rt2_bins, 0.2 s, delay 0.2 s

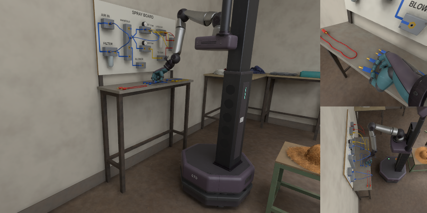R 432 237 796, -14 37 -92, 94 35 0, 0, tips 17 35 106, 20 51 108, 6 43 65, -10 41 58, -21 40 53. Base. Camera -670 1207 996, 71 -66 -25, -67 -74 2

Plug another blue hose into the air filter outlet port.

0 128 128 128 128 128 128 255 128 128 128 128 128 128 128 128 128 128 128 128 128 128 128 128 128 128
